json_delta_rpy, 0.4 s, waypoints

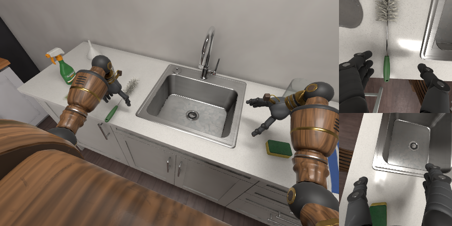R 670 -144 140, 3 53 -85, 96 21 16, 126, tips 0 -75 145, 23 74 147, 0 74 147, -23 74 147. L 579 504 78, 9 0 -100, -1 -100 0, 104, tips 0 62 145, 23 -60 147, 0 -60 147, -23 -59 147. Camera 120 29 724, 58 24 -78, 38 -93 0

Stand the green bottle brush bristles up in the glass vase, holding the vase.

{"right": {"position": {"x": 0.2, "y": -0.1, "z": -0.3}, "rotation": {"roll": 0.0, "pitch": -0.1, "yaw": 0.0}, "index": {"index_x": 0.0, "index_y": -0.1, "index_z": 0.0}, "middle": {"middle_x": 0.0, "middle_y": -0.1, "middle_z": 0.0}, "ring": {"ring_x": 0.0, "ring_y": -0.1, "ring_z": 0.0}}, "left": {"position": {"x": -20.8, "y": 10.7, "z": -6.7}, "rotation": {"roll": 0.0, "pitch": 0.0, "yaw": 0.1}, "grip": 0.66, "thumb": {"thumb_x": 0.0, "thumb_y": -15.0, "thumb_z": 0.0}, "index": {"index_x": 0.0, "index_y": 12.0, "index_z": 0.0}, "middle": {"middle_x": 0.0, "middle_y": 11.0, "middle_z": 0.0}, "ring": {"ring_x": 0.0, "ring_y": 11.0, "ring_z": 0.0}}}
